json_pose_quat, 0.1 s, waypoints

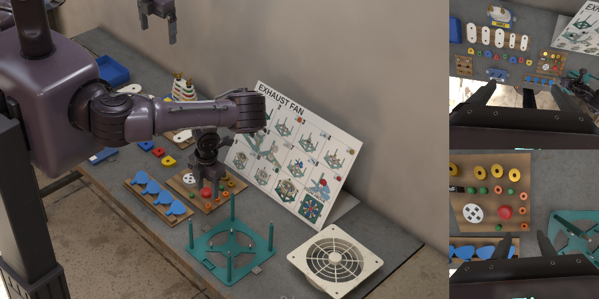R 409 -169 83, -1 0 -100, 1 -100 0, 50. L 512 115 466, 0 0 -100, 0 -100 0, 110. Base. Camera -576 -1173 1452, 55 52 -65, 68 -73 -1
{"right": {"position": [0.409, -0.169, 0.083], "rotation": [0.000, 1.000, 0.006, -0.003], "gripper": 0.050}, "left": {"position": [0.512, 0.115, 0.466], "rotation": [0.000, -1.000, 0.000, 0.000], "gripper": 0.110}, "base": [0.000, 0.000, 0.000]}

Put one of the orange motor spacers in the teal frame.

{"right": {"position": [0.410, -0.169, 0.065], "rotation": [-0.001, 1.000, -0.010, 0.003], "gripper": 0.031}, "left": {"position": [0.511, 0.114, 0.467]}}
